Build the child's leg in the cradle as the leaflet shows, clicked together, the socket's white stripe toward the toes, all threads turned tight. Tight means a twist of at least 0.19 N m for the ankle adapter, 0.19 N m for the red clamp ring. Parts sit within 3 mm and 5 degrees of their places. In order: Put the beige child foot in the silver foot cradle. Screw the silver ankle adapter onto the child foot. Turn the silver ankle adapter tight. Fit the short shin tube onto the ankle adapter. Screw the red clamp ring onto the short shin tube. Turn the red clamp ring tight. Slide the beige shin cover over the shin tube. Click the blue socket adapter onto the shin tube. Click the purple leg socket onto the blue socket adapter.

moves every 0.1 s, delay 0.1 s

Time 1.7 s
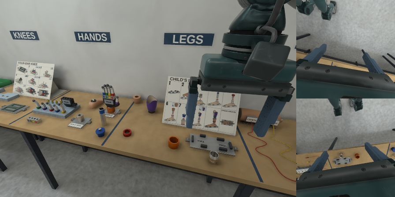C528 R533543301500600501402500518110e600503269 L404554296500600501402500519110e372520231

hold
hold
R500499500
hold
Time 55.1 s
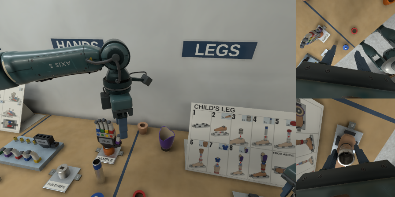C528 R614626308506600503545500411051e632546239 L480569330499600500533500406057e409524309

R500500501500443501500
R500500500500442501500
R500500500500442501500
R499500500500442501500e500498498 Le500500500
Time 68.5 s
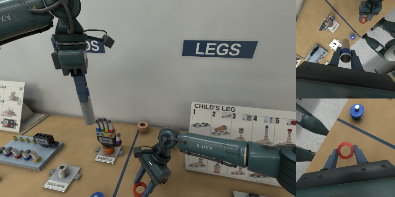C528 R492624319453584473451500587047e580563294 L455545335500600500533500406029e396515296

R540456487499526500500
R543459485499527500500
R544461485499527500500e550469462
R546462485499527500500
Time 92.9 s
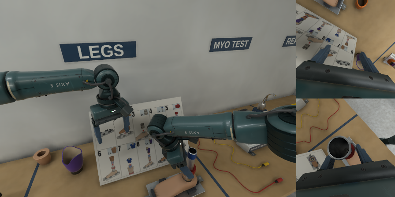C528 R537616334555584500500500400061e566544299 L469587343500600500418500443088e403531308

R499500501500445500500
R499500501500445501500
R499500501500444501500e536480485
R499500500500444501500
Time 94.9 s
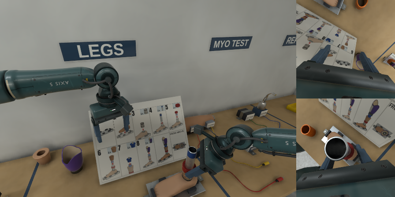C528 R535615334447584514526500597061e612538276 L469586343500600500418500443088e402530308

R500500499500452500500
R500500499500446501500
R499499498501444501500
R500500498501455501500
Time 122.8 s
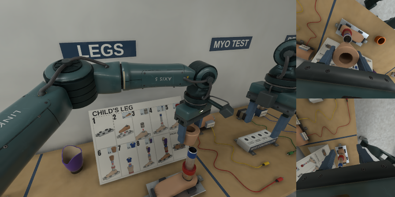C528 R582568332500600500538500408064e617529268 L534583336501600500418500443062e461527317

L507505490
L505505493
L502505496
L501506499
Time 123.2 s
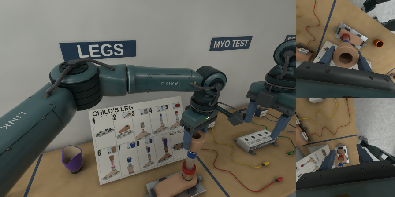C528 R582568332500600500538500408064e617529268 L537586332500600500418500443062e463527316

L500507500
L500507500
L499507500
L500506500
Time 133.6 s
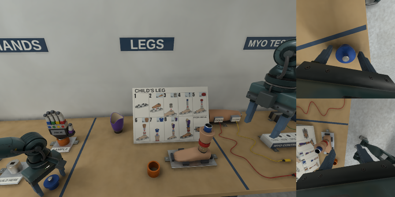C528 R582568332500600500538500408064e617529268 L404640332499600500457500410073e373548276

L500500500500500500460
L500500500500500500460
L500500500500500500490
L500490500500500500490
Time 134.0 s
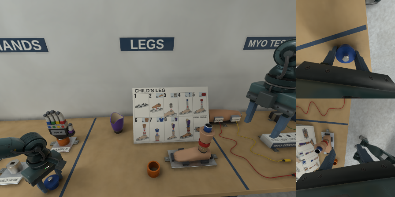C528 R582568332500600500538500408064e617529268 L404640332499600500457500410050e373548276

L500473500500500500490
L503454501
L507441501500500499500
L510434500
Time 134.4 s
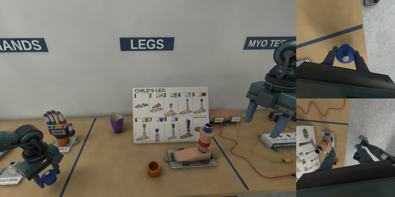C528 R582568332500600500538500408064e617529268 L405629333500600500457500410050e371546271

L512432500
L513432500
L514432500
L514433501
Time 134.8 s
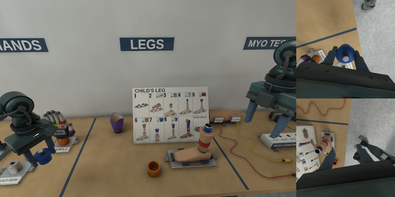C528 R582568332500600500538500408064e617529268 L409599332500600501457501410050e370544268

L513434501e507481514
L512443500
L509457500
L505475500
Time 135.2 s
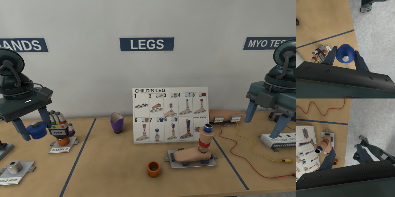C528 R582568332500600500538500408064e617529268 L415571332500600500456501410050e372537274

L502490501
hold
L500500500
hold
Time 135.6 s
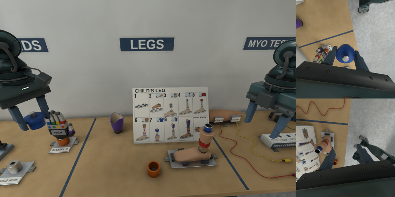C528 R582568332500600500538500408064e617529268 L417564332500600500456500410050e374535276

B504499496
B515495485
B529490470
B541485458
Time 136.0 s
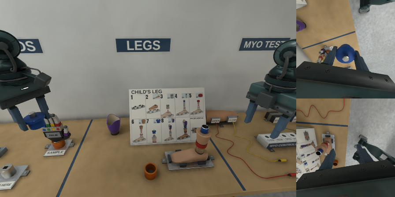C528 R582568332500600500538500408064e616529268 L417564332501600501456501410050e373535273

B549482450
B551481447
B548482449
B541484457
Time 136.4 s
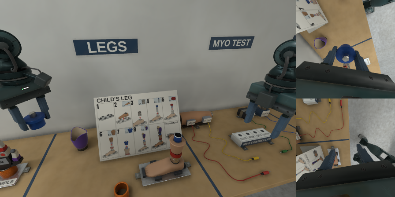C528 R582568332500600500538500408064e615529267 L417564332500600500456500410050e371535270

B530489469
B515495484
hold
hold
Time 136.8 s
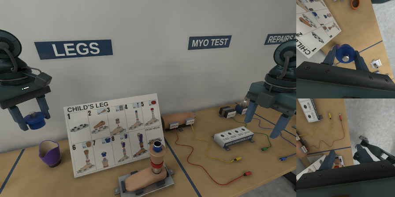C528 R582569332500600499538500408064e616529267 L416564332500600500456500410050e373535275

hold
hold
hold
hold
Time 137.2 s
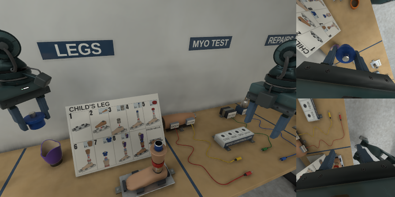C528 R582568332500600500538500408064e617529268 L416564332500600500456500410050e373535276

L503500500
L518502502
L535504504
L551505507
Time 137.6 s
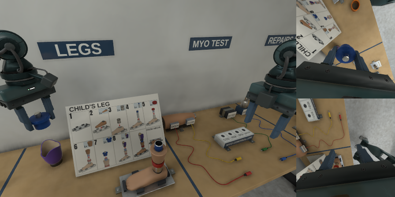C528 R582568332500600500538500408064e617529268 L422565333500600500456500410050e375534278

L562506508
L567507508e534481538
L567508509501500500500
L567507509
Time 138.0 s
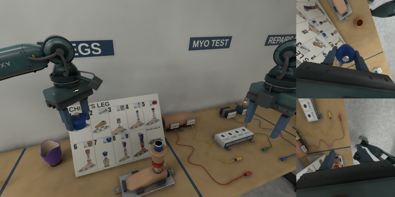C528 R582568332500600500538500408064e617529268 L449568336500600500456499410050e386527293

L567508508
L567510509e552491531
L566513509e554494527
L563518509e554500523
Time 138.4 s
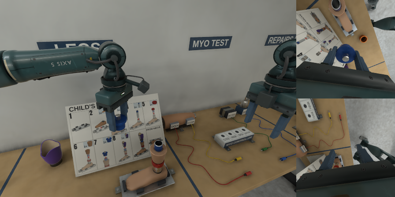C528 R582568332500600500538500408064e617529268 L479572340500600499456499410050e408522308

L557523508501500500500
L539526506
L520524504
L507515502
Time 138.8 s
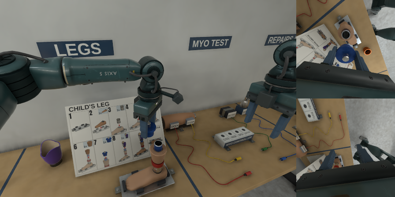C528 R582568332500600500538500408064e617529268 L500583342499600499456499410050e429524317

hold
hold
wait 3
L499499500
L499500499
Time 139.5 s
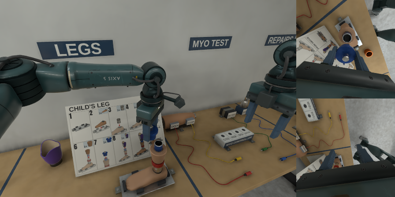C528 R582568332500600500538500408064e617529268 L502585342500600500456500410050e431526318

hold
L500500500
hold
L501500500
L506502498
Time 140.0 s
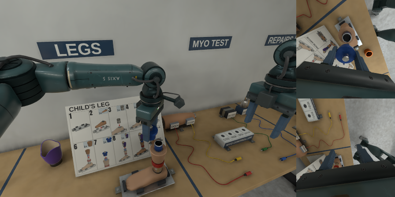C528 R582568332500600500538500408064e617529268 L501585342500600500456500410050e430526318

L511503496
L513504495
L513504495
L511504496
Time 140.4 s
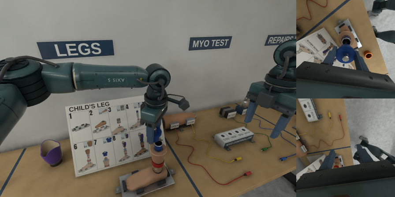C528 R582568332500600500538500408064e617529268 L505586341500600500456500410050e434527318

L507505498501500499500
L503506499
L501506500500500500500
L500507500
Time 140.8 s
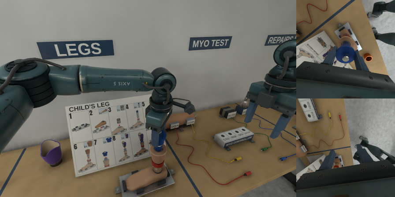C528 R582568332500600500538500408064e617529268 L509589340501600501456501410050e436528319

L500507500
L500506500
L500505500
L500503500
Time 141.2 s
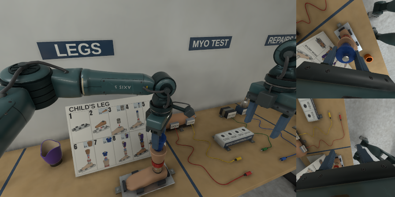C528 R582568332500600500538500408064e617529268 L509592340500600500456500410050e437529319

L500502500
L500502500
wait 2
L500503500
L500506500
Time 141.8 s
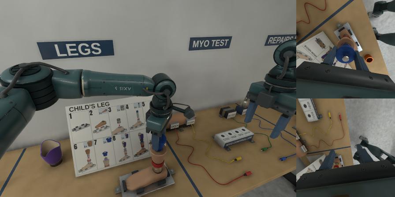C528 R582568332500600500538500408064e617529268 L509592340500600500456500410050e437530319

L500508500
L500510500
L500510500
L499510500
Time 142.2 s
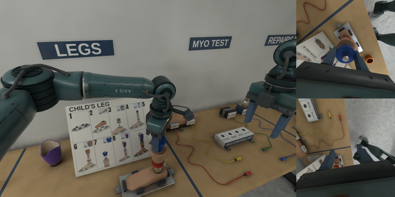C528 R582568332500600500538500408064e617529268 L509594340501600500456501410050e437531320

L499513500
L500515500
L500516500
L499515500
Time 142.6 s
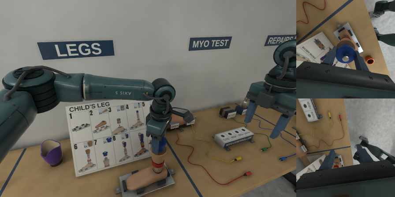C528 R582568332500600500538500408064e617529268 L509596340501600501456501410050e437532320

L499517500
L499519500
L500520500
L499521500
L499521500
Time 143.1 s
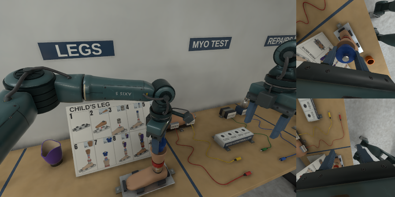C528 R582568332500600500538500408064e617529269 L509596340501600501456501410050e437532320

hold
L499521500
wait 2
L500504501
L499507500
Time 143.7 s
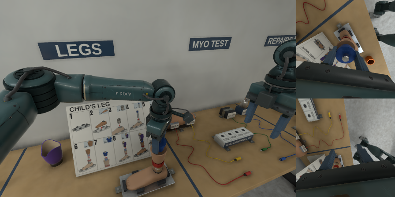C528 R582568332500600500538500408064e617529268 L509596340501600501456501410050e437532320

L499505500
L499504499500500500519
hold
L500502500
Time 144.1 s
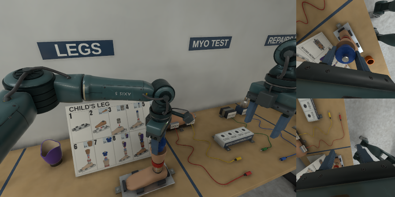C528 R582568332500600500538500408064e617529268 L509597339501600500456500410059e436532320

hold
L500496500
L500484500
L498469501500497500504
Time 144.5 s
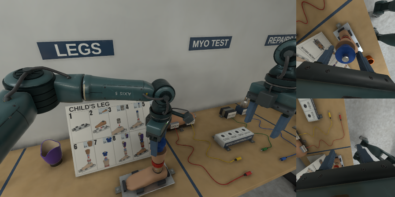C528 R582568332500600500538500408064e617529268 L509596339500600500456500410069e436532320

L486459502500484500500
L471457504499469501506
L456464507499459500500
L446473509500454500505
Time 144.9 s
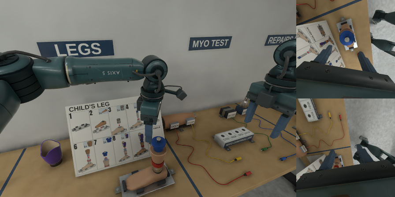C528 R582568332500600500538500408064e617529268 L500578341500600499487499401079e431524317

L441479509500453500500e454488481
L440482510500452500506e456490478
L440483510500452500500
L440484509500452500505
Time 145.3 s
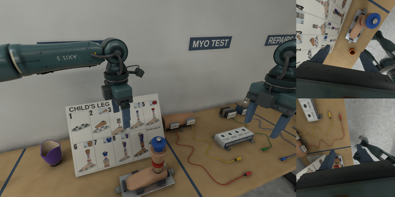C528 R582568332500600500538500408064e617529268 L473569345501600499557499418090e411519309

L440484510500452501500
L440484510500452501506
L440484510500452501500
L440484510500453501505e478501479
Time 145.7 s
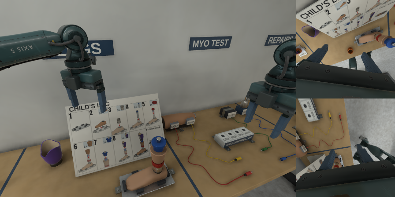C528 R582568332500600500538500408064e617529268 L446561350502600500598498479101e395519298

L440485511500453501500e482499480
L439487511500452501503
L439493510501452501500
L439503510501452501500
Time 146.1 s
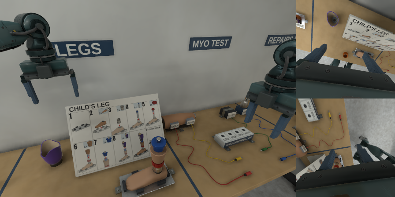C528 R582568332500600500538500408064e617529268 L419555354502600500587498550109e387520290

L444520509500453501500
L453536508500453501500
L467549506500453501500e490517492
L480557504501453501500e491517493
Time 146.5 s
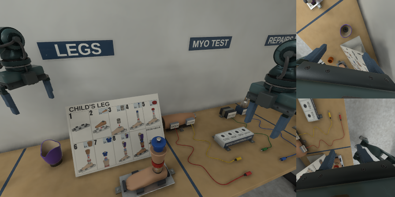C528 R582568332500600500538500408064e617529268 L396566358501600501530499595109e382526286

L490562502501452501500e493517495
L496563500501452501500e496515499
L499561500501454500500
L500557500501457500500
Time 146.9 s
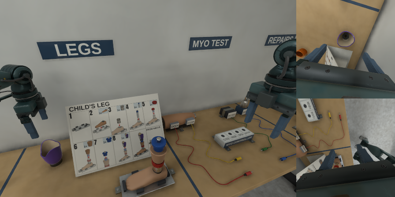C528 R582568332500600500538500408064e617529268 L392594359500600501459499591109e379533284

L500545500501465500500e501515506
L500530500500476500500
L500515499500488500500
L501504500
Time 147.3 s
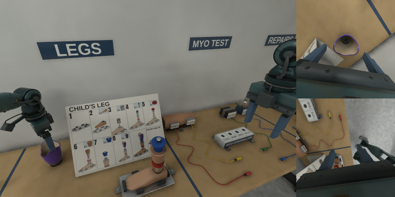C528 R582568332500600500538500408064e617529268 L392611359499600501422499563109e379539286

hold
L500500500500500500500
hold
L500502500
L499513500500499500500
L498526500500497500500
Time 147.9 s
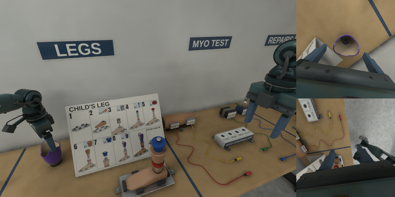C528 R582568332500600500538500408064e617529268 L392612359499600501421499562109e379539287

L498529501500497499500
L499524501500498499500
L500513500500499500500
L500504500
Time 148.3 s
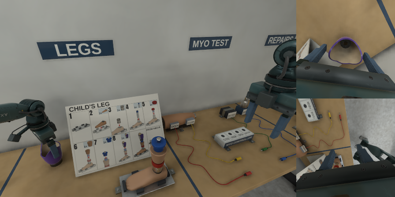C528 R582568332500600500538500408064e617529268 L392623359500600500419500559109e381542289

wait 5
L501500500
hold
hold
hold
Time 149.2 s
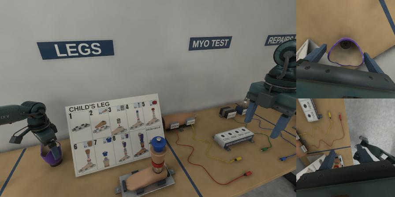C528 R582568332500600500538500408064e617529268 L392624359500600501419500559109e381543289

L500500500500500500460
L500500500500500500460
L500500500500500500460
L500500500500500500460
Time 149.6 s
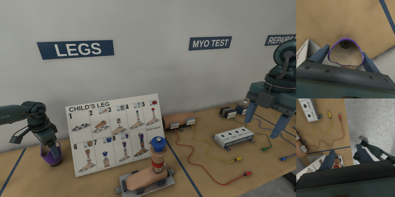C528 R582568332500600500538500408064e617529268 L392624359500600501419500559089e381543289

L500500500500500500460
L500500500500500500490
L500491500500500500490
L500474500500500500490
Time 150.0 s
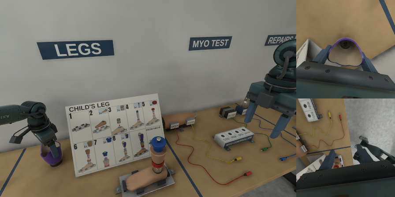C528 R582568332500600500538500408064e617529268 L392624359500600500419500559083e381543289

L500455501500508500500
L501441501499523500500
L504435500499536499500
L508433498499543499500e500482497
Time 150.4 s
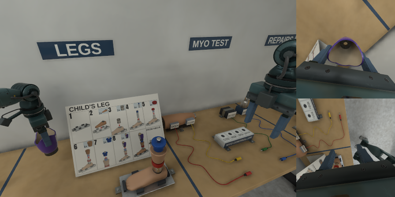C528 R582568332500600500538500408064e617529268 L392603359500600500435500576083e379539286

L517435496499547500500e503479499
L527439495500548500500
L537446493499547500500
L546454490499547500500
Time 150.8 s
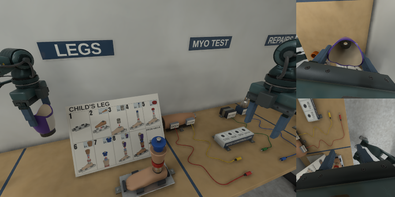C528 R582568332500600500538500408064e617529268 L401575357500600500502500600083e380531285

L553464489500548499500
L559472487499548499500
L562479486499547500500e518484515
L564484487500547500500e521483516
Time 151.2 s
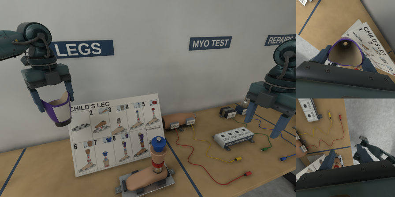C528 R582568332500600500538500408064e617529268 L426560352500600500569501573083e385524290

L564485487500547499500e525484518
L564486486499547499500e529485520
L564487486499547500500e533486521
L564487486500547500500e536487520
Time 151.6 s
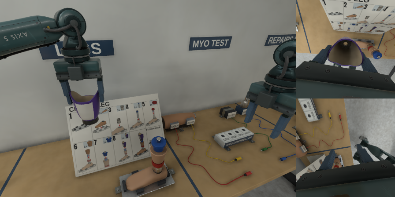C528 R582568332500600500538500408064e617529268 L454553345499600500600501508083e396517298

L565490486500547499500e540489520
L565495486499547499500e544492520
L562506487499547500500
L556521488500546500500
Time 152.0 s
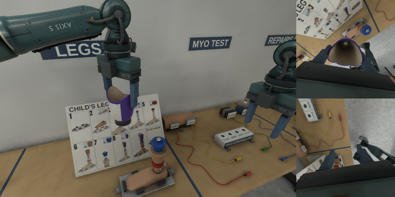C528 R582568332500600500538500408064e617529268 L483550339499600500579500439083e414512307

L540529491500539499500
L520530495499530499500
L506523498500518500500
L501511500500507500500
